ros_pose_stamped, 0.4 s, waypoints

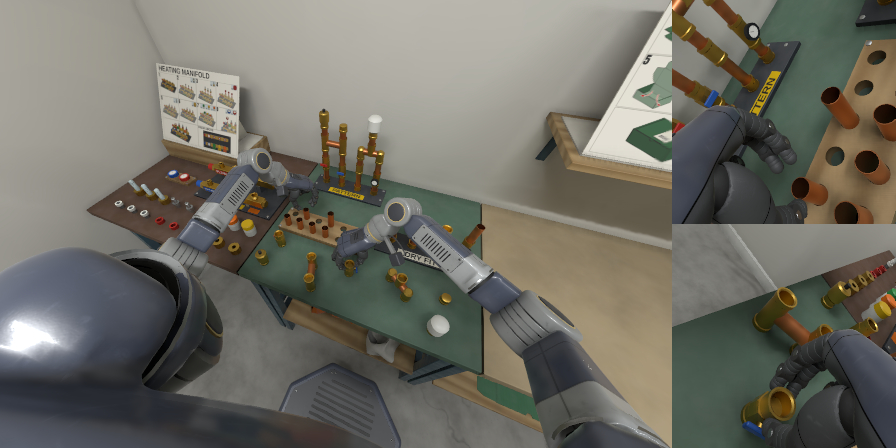R 424 113 857, 0 0 -100, -41 91 0, 23, tips 15 28 124, 24 67 125, 7 66 125, -10 40 62, -21 39 56. L 568 330 886, 0 0 -100, -80 60 0, 31, tips 15 -24 124, 24 -70 125, 7 -70 125, -10 -40 66, -22 -39 59. Base. Head 22 51. Camera 105 30 1445, 59 23 -78, 37 -93 0
right_pose: {position: {x: 0.4237, y: 0.1129, z: 0.8569}, orientation: {x: -0.212, y: 0.977, z: 0.000, w: 0.001}}
right_gripper: {position: 0.0229}
right_thumb: {thumb_x: 0.0152, thumb_y: 0.0284, thumb_z: 0.1239}
right_index: {index_x: 0.0240, index_y: 0.0666, index_z: 0.1254}
right_middle: {middle_x: 0.0066, middle_y: 0.0660, middle_z: 0.1249}
right_ring: {ring_x: -0.0097, ring_y: 0.0404, ring_z: 0.0621}
right_little: {little_x: -0.0206, little_y: 0.0394, little_z: 0.0560}
left_pose: {position: {x: 0.5676, y: 0.3301, z: 0.8863}, orientation: {x: 0.445, y: -0.896, z: 0.001, w: 0.002}}
left_gripper: {position: 0.0312}
left_thumb: {thumb_x: 0.0146, thumb_y: -0.0240, thumb_z: 0.1238}
left_index: {index_x: 0.0240, index_y: -0.0702, index_z: 0.1249}
left_middle: {middle_x: 0.0066, middle_y: -0.0702, middle_z: 0.1251}
left_ring: {ring_x: -0.0099, ring_y: -0.0403, ring_z: 0.0658}
left_little: {little_x: -0.0216, little_y: -0.0394, little_z: 0.0591}
base: {forward: 0.0000, left: 0.0000, turn_left: 0.000}
head: {pan: 0.381, tilt: 0.884}

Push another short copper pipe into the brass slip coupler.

right_pose: {position: {x: 0.4304, y: 0.1063, z: 0.8827}, orientation: {x: -0.171, y: 0.985, z: -0.001, w: 0.000}}
right_gripper: {position: 0.0078}
right_thumb: {thumb_x: 0.0162, thumb_y: 0.0396, thumb_z: 0.1212}
right_index: {index_x: 0.0230, index_y: 0.0599, index_z: 0.1236}
right_middle: {middle_x: 0.0064, middle_y: 0.0596, middle_z: 0.1228}
right_ring: {ring_x: -0.0096, ring_y: 0.0408, ring_z: 0.0579}
right_little: {little_x: -0.0207, little_y: 0.0399, little_z: 0.0531}
left_gripper: {position: 0.0309}
left_thumb: {thumb_x: 0.0147, thumb_y: -0.0239, thumb_z: 0.1238}
left_middle: {middle_x: 0.0066, middle_y: -0.0703, middle_z: 0.1251}
left_ring: {ring_x: -0.0100, ring_y: -0.0402, ring_z: 0.0652}
left_little: {little_x: -0.0214, little_y: -0.0394, little_z: 0.0591}
base: {forward: 0.0000, left: 0.0001, turn_left: 0.000}
